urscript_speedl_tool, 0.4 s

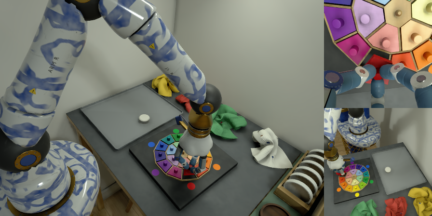R 120 546 409, 1 100 0, 100 -1 -2, 7, tips 0 -12 146, 10 6 146, -10 6 146. Base. Camera 611, 4 62 78, 100 -6 0

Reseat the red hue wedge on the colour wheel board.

speedl(in_tool([0.000, -0.003, 0.015, 0.00, 0.01, -0.05]), a=5)
rq_move(255)
set_thumb([0.000, 0.000, 0.000])
set_index([0.000, 0.000, 0.000])
set_middle([0.000, 0.000, 0.000])
set_base([0.000, 0.000, 0.000])
